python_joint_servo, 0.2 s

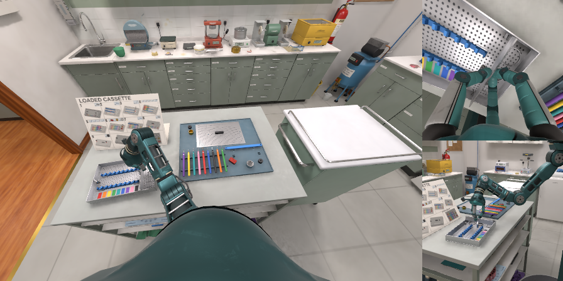R joints -37 34 88 39 -98 126, 439 360 58, 3 7 -100, 24 -97 -6, 0, tips 0 -10 153, 6 3 150, -5 3 151. Torso joints 664. Base. Camera 107 3 693, 63 2 -78, 3 -100 0
arm.servo_j([-0.642, 0.594, 1.538, 0.673, -1.706, 2.197])
arm.gripper.move(0.000)
arm.move_thumb(0.000, -0.010, 0.153)
arm.move_index(0.006, 0.003, 0.150)
arm.move_middle(-0.005, 0.003, 0.151)
torso.move(0.664)
base.move(0.000, 0.000, 0.000)

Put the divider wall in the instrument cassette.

arm.servo_j([-0.653, 0.624, 1.466, 0.654, -1.715, 2.206])
arm.gripper.move(0.018)
arm.move_thumb(0.000, 0.012, 0.139)
arm.move_index(-0.017, -0.009, 0.133)
arm.move_middle(0.018, -0.011, 0.131)
